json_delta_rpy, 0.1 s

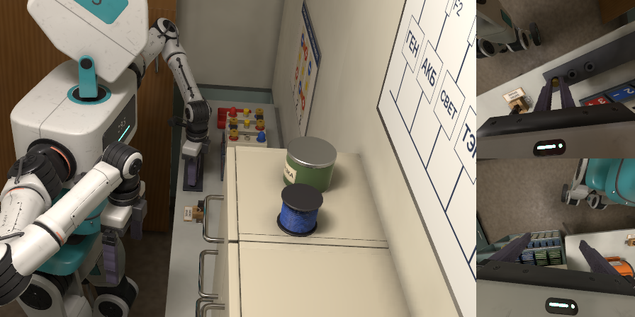R 261 -270 288, 0 0 -100, 0 100 0, 128. L 246 351 32, -1 0 -100, 4 100 0, 17. Base. Camera 626 -1148 1253, -13 80 -59, 97 22 9

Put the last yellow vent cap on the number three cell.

{"left": {"position": {"x": -0.1, "y": 0.0, "z": 2.0}, "grip": 0.00}}
